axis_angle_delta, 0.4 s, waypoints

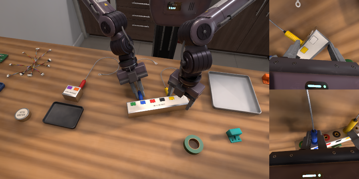R 514 -188 24, 44 33 -83, -22 94 26, 15. L 548 -37 40, -2 -1 -100, 68 73 -2, 75. Camera 898 -203 562, -60 -1 -80, -2 100 0

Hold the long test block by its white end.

right position: -1.2 -0.2 -0.5; rotation: -0.92 0.24 0.31 4.3; gripper: 0.0
left position: 1.0 0.5 0.1; rotation: 0.07 -0.23 0.97 5.4; gripper: 6.5
